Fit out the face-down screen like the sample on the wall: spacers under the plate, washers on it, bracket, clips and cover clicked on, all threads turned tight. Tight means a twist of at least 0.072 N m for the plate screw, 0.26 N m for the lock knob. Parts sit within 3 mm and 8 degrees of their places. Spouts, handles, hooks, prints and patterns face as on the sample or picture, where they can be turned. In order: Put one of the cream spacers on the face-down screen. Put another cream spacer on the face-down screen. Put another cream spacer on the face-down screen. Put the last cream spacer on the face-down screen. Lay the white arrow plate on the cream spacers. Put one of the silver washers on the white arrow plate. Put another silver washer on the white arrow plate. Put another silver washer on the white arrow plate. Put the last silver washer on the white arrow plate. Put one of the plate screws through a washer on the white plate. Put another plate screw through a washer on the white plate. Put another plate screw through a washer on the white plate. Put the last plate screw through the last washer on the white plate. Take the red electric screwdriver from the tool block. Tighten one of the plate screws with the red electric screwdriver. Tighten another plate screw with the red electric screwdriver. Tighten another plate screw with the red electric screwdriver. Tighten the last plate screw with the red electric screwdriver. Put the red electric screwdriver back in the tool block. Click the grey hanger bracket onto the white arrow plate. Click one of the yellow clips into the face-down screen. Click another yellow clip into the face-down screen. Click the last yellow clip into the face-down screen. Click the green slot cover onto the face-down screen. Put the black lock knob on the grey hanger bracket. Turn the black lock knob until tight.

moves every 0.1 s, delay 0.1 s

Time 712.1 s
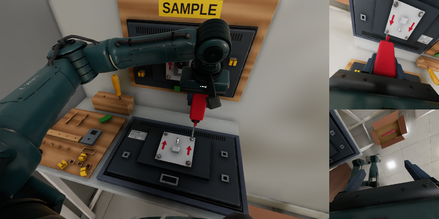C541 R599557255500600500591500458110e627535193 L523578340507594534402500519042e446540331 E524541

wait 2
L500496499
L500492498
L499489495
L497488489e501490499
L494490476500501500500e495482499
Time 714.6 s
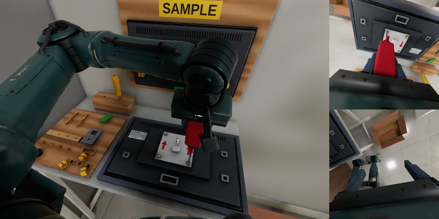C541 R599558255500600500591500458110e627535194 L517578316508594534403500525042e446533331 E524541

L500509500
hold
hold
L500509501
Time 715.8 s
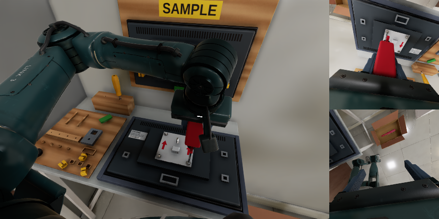C541 R599558255500600500591500458110e627535194 L517579316508594534403500524042e446533331 E524541

hold
hold
hold
hold
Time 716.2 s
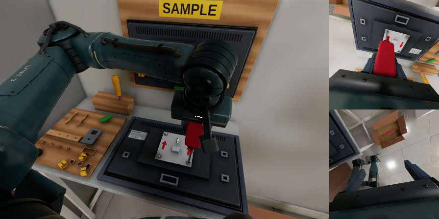C541 R599558255500600500591500458110e627535194 L517579316508594534403500524042e446533331 E524541

hold
hold
hold
hold
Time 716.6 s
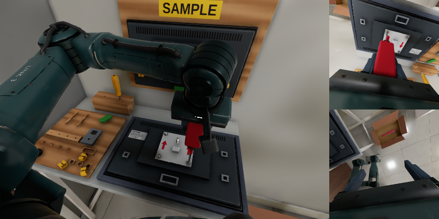C541 R599558255500600500591500458110e627535194 L517579316508594534403500525042e446533331 E524541

hold
hold
hold
hold
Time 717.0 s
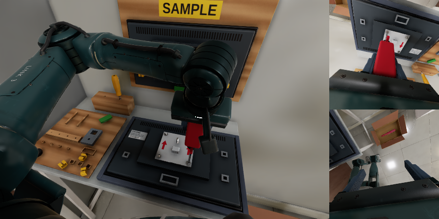C541 R599558255500600500591500458110e627535194 L517579316508594534403500525042e446533331 E524541

hold
hold
L500507500
hold
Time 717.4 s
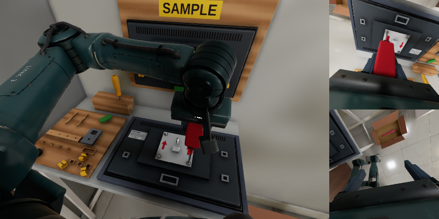C541 R599558255500600500591500458110e627535194 L517579316508594534403500524042e446533331 E524541

hold
hold
hold
L501503500
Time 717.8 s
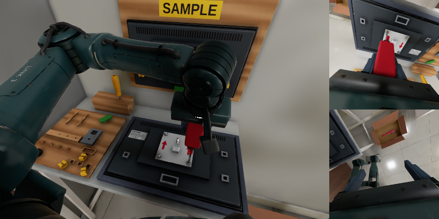C541 R599558255500600500591500458110e627535194 L517579316508594534403500523042e446533331 E524541

L501500500499501500500
L500498500499498500500
L500497500500496500500
L500495500
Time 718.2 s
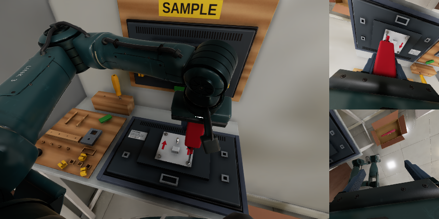C541 R599557255500600500591500458110e627535193 L517579316507594534402500521042e446533331 E524541

L500494500
L500497500500499500500
hold
L500499499
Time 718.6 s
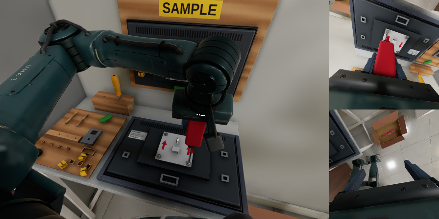C541 R599557255500600500591500458110e627535193 L517578316506594534402500518042e447532331 E524541

hold
hold
L500496500
L499492500
L495489501500501500500
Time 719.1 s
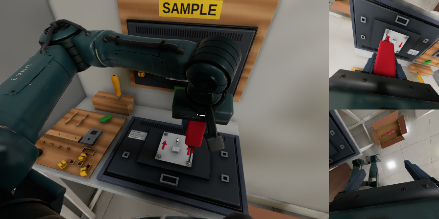C541 R599558255500600500591500458110e627535193 L517577316506594534402500518042e447532331 E524541

L489489503e485485497
L475490506500502500500e468483495
L464493509500502500500e455493494
L457498511500503500500e449503491
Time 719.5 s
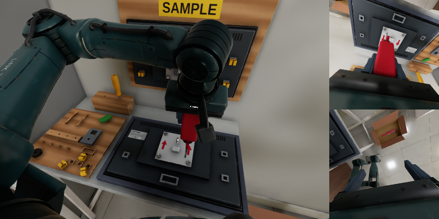C541 R599557255500600500591500458110e627535193 L512573317507594534402500520042e440527330 E524541

L458502511500503500500e449508488
L468505507e461508489
L480507504500501501500e476508493
L491505502e488504497
